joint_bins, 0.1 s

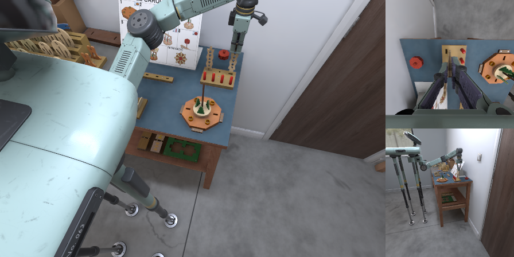R joints 0 109 79 65 77 108 22, 724 -336 1023, 0 0 -100, -100 0 0, 6. Torso joints 610. Base. Camera 11 -328 1541, 50 12 -86, 24 -97 0

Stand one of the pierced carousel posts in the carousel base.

123 131 123 141 122 130 117 0 128 128 128 128
